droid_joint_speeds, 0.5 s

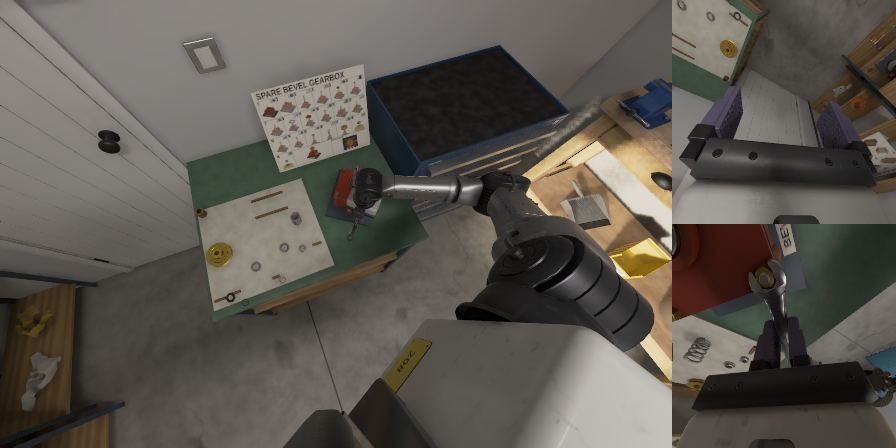R joints 11 54 -36 116 -130 87 110, 367 -325 929, 0 3 -100, -93 -36 -1, 13. L joints -23 135 28 92 130 -87 21, 487 395 1433, 0 0 -100, 0 100 0, 94. Torso joints 583. Base. Head -45 68. Camera 200 -40 1627, 26 -26 -93, -71 -71 0

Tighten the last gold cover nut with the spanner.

[0.03, -0.17, 0.12, -0.11, -0.07, 0.14, 0.58, 0.91, 0.00, 0.00, 0.00, 0.00, 0.00, 0.00, 0.00, 0.00, 0.000, 0.000, 0.000, 0.000, 0.00, 0.00]
